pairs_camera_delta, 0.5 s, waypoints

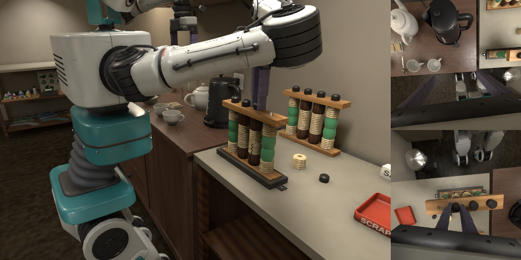R 188 -76 770, 2 93 37, -27 -35 90, 26. L -45 -272 1037, 2 93 37, 56 30 -78, 128. Base. Camera 443, -2 -93 -37

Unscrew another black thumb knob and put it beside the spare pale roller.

R: position x=-1 y=+0 z=-1 rotation rx=-1.3 ry=-50.7 rz=-19.7 grip=-26 | L: position x=-1 y=+0 z=+0 | base forward=+0 left=+0 turn_left=+0.0
